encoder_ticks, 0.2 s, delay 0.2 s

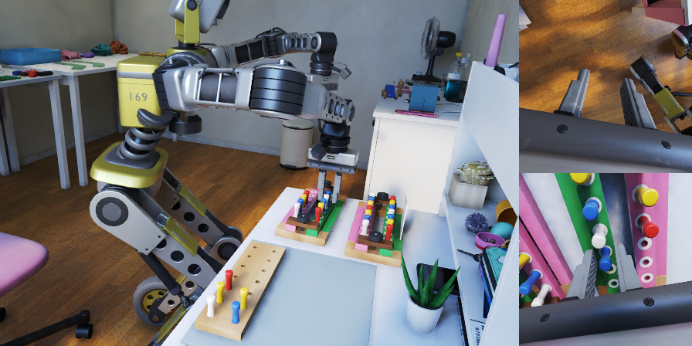R joints 102 50 -112 112 -88 75 -7, 410 -207 51, 0 0 -100, -92 38 0, 23. L joints 105 37 -92 104 104 -94 -168, 418 127 182, 0 0 -100, -83 -56 0, 39. Torso joints 228. Base. Camera 199 -1128 448, 4 94 -35, 100 -2 5
3204,2617,770,3321,1046,2898,1963,23,3245,2468,1004,3234,3227,976,133,39,228,0,0,2048

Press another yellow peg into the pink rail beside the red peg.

3264,2746,789,3390,1074,2970,1902,23,3244,2467,1004,3233,3227,976,133,39,228,0,0,2048
